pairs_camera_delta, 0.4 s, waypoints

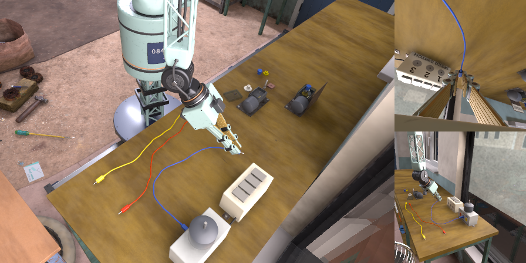R 129 53 1014, 55 65 53, 26 -73 63, 11. Base. Camera 885, 11 -63 -77

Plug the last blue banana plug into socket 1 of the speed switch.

position x=-12 y=+26 z=-10 rotation rx=-2.3 ry=+10.6 rz=+13.5 grip=-11 | base forward=+0 left=+0 turn_left=+0.0
